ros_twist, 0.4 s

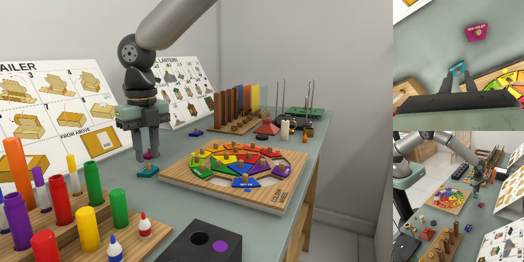R 660 101 828, 0 0 -100, -35 -94 0, 28. Base. Camera 284 486 1040, 50 -81 -29, -85 -52 -3

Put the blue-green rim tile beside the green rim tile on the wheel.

twist: {linear: {x: 0.000, y: 0.000, z: -0.034}, angular: {x: 0.00, y: 0.00, z: 0.00}}
gripper: {position: 0.028}
cmd_vel: {linear: {x: 0.000, y: 0.000}, angular: {z: 0.000}}
